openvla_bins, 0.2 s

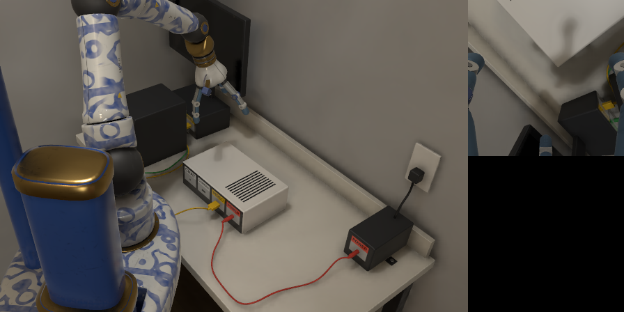R -35 -142 1449, 27 72 64, -80 -21 57, 142, tips 0 -82 147, 71 41 146, -71 41 147. Base. Camera 1000, 4 -79 -61

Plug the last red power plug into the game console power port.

127 127 126 128 128 129 255 128 128 128 128 128 128 128 128 128 128 128 128
